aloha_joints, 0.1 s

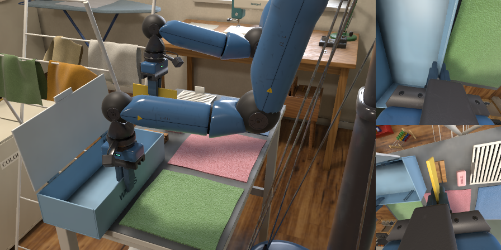R joints -22 22 84 6 -104 24, 532 -5 159, 0 10 -99, 0 -99 -10, 8. L joints 15 5 90 0 -96 -104, 458 317 62, 0 0 -100, -100 -1 0, 9. Torso joints 805. Base. Camera -3 1001 679, 34 -81 -48, -92 -38 -1
[0.258, 0.096, 1.573, -0.005, -1.670, -1.820, 0.09, -0.393, 0.392, 1.462, 0.098, -1.810, 0.420, 0.09, 0.805, 0.000, 0.000, 0.000]

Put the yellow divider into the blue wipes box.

[0.197, 0.081, 1.590, 0.001, -1.673, -1.774, 0.00, -0.415, 0.404, 1.454, 0.048, -1.837, 0.430, 0.00, 0.805, 0.000, 0.000, 0.000]
